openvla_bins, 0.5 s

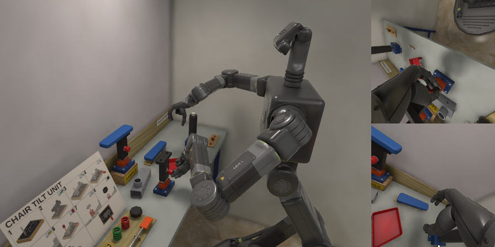R -46 -13 1362, -12 87 48, -82 -36 44, 60, tips 15 9 125, 24 84 125, 6 84 126, -10 40 66, -21 39 60. L -48 233 1160, -73 65 20, -37 -13 -92, 10, tips 15 -34 124, 24 -59 125, 6 -60 125, -10 -40 66, -21 -39 60. Base. Camera 1604, 3 -90 -43

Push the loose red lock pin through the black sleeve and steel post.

128 128 128 128 128 128 160 128 128 128 128 128 128 128 128 128 128 128 128 128 128 128 124 121 131 128 128 128 26 128 128 128 128 128 128 128 128 128 128 128 128 128 128 128 128 128 128
